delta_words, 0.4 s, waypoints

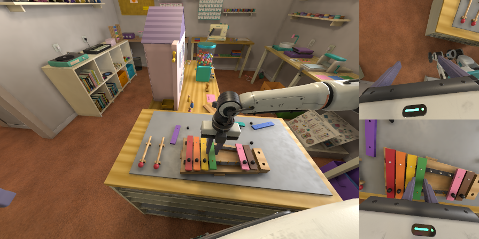R 144 471 286, 0 100 1, 100 0 -10, 27. L -415 278 44, 0 100 0, 97 0 24, 128. Base. Head -14 44. Camera 537, 0 69 72, 100 0 0

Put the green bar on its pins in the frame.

R right 0 tipaway 0 open 18 L right 0
